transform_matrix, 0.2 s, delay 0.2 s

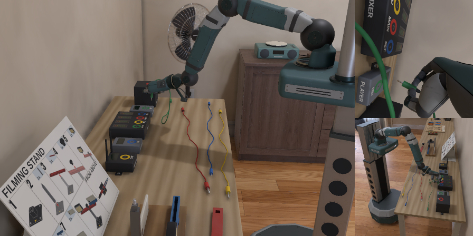R 764 -29 130, 66 -55 -52, 69 72 11, 1, tips 19 35 106, 19 56 107, 6 46 62. Base. Camera -105 1453 698, 41 -83 -38, -90 -44 1
matrix: -0.308 0.687 0.658 0.764 0.428 0.718 -0.549 -0.029 -0.850 0.113 -0.515 0.130; gripper: 0.001; thumb: 0.019 0.035 0.106; index: 0.019 0.056 0.107; middle: 0.006 0.046 0.062
base: 0.000 0.000 0.000

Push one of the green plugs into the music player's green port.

matrix: -0.284 0.666 0.690 0.812 0.252 0.746 -0.616 -0.060 -0.925 -0.001 -0.380 0.103; gripper: 0.000; thumb: 0.020 0.049 0.098; index: 0.022 0.042 0.098
